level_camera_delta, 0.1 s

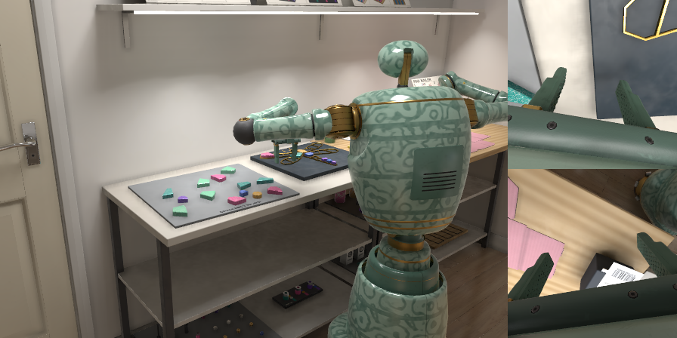R 827 485 1956, 0 100 0, -25 0 -97, 110. L 131 569 1787, 0 100 1, 93 0 36, 66. Base. Camera 638, 0 32 95, 100 0 0

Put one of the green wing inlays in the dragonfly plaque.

R500500500500500500500 L456499468499507501500 B500500500
